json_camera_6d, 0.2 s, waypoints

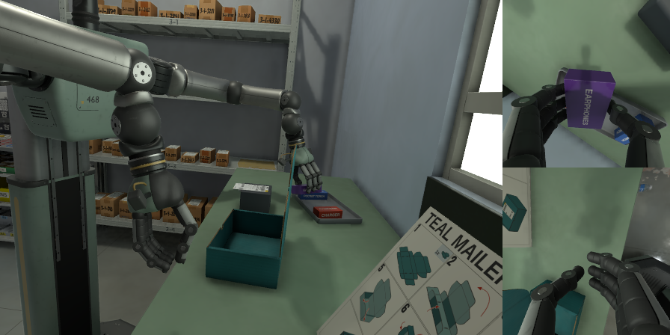R -135 151 531, 24 97 8, -97 24 -6, 5, tips 0 -12 145, 23 11 146, 0 10 146, -23 10 147. L 201 69 1125, 24 96 13, -48 0 87, 53, tips 0 37 145, 23 -34 146, 0 -34 147, -23 -34 147. Base. Camera 1218, 7 -97 -23
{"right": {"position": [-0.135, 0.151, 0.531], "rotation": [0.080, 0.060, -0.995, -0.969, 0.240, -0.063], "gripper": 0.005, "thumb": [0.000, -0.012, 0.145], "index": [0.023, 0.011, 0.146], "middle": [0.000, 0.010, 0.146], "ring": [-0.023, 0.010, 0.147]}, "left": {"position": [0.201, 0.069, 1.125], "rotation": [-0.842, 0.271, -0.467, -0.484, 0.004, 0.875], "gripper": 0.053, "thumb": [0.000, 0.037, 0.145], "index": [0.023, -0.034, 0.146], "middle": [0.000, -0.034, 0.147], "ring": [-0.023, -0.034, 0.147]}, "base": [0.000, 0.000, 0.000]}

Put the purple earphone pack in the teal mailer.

{"right": {"position": [-0.135, 0.152, 0.531], "rotation": [0.080, 0.060, -0.995, -0.969, 0.241, -0.063], "gripper": 0.005, "thumb": [0.000, -0.013, 0.145], "index": [0.023, 0.011, 0.146], "middle": [0.000, 0.010, 0.146], "ring": [-0.023, 0.011, 0.147]}, "left": {"position": [0.160, 0.058, 1.095], "rotation": [-0.893, 0.269, -0.361, -0.361, 0.054, 0.931], "gripper": 0.038, "thumb": [0.000, 0.024, 0.143], "index": [0.023, -0.028, 0.146], "middle": [0.000, -0.027, 0.146], "ring": [-0.023, -0.026, 0.146]}, "base": [0.000, 0.000, 0.000]}
